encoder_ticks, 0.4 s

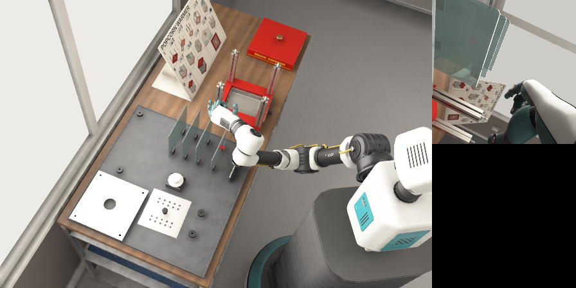R joints 15 23 112 -44 -86 -25, 413 -509 257, -23 -93 -29, 97 -24 -1, 51, tips 16 4 125, 15 96 126, 6 43 74, -10 40 66, -21 39 60. Torso joints 342. Base. Camera 671 426 1583, -14 -50 -86, -99 13 8
2213,2314,3322,1546,1075,1766,51,16,4,125,15,96,126,6,43,74,-10,40,66,-21,39,60,342,0,0,2048

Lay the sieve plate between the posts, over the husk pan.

2346,2192,3330,1693,989,1617,27,15,20,125,15,75,126,6,43,75,-10,40,66,-21,39,59,342,0,0,2048
